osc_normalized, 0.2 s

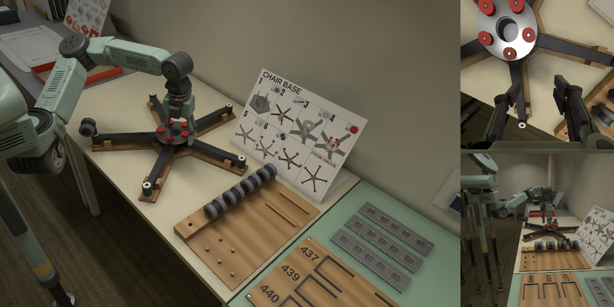R 616 -117 138, 1 2 -100, 53 -85 -1, 61. Base. Camera 94 -827 828, 55 51 -66, 71 -70 6

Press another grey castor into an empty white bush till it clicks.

[0.187, -0.294, -0.034, 0.000, -0.002, 0.314, -0.02, 0.000, 0.000, 0.000]
